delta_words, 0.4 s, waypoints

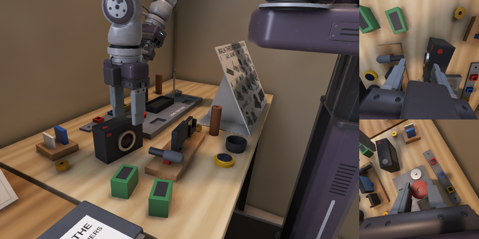R -129 128 733, -36 85 -39, -74 0 68, 34. L -111 205 484, 0 100 -1, -79 0 62, 58. Base. Camera 331, 2 40 92, 100 -5 0

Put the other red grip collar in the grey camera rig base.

R right 77 up 13 away 128 ccw 9 close 34 L right 0 tipaway 0 B500500500
